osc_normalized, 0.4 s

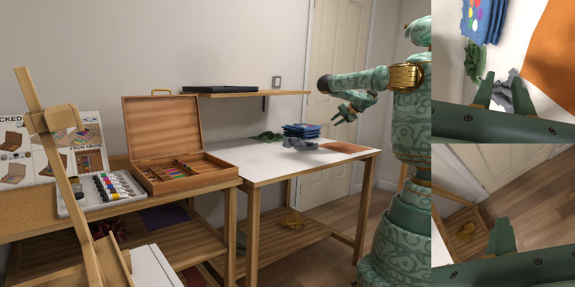R 604 -395 191, 48 -14 -86, -28 -96 0, 0. L 500 27 160, 76 6 -64, -64 -5 -76, 28. Base. Camera -529 1419 397, 85 -47 -23, -49 -87 0

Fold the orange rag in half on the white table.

[-0.062, 0.187, -0.033, 0.119, 0.014, -0.166, 0.42, 0.029, 0.016, -0.043, -0.007, 0.099, -0.012, 0.42, 0.000, 0.000, 0.000]
